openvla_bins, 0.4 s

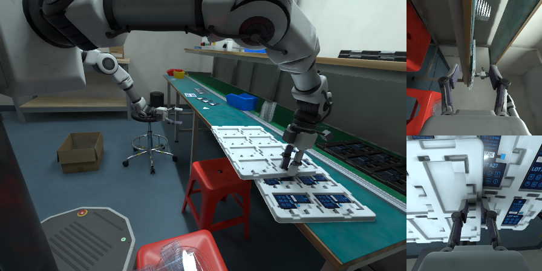R 271 103 596, -14 91 38, 21 41 -89, 27. L -131 -107 1051, 98 14 -16, 7 -93 -37, 62. Camera 1104, 8 -91 -41

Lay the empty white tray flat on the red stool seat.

98 101 181 130 117 123 58 137 130 125 128 130 129 165
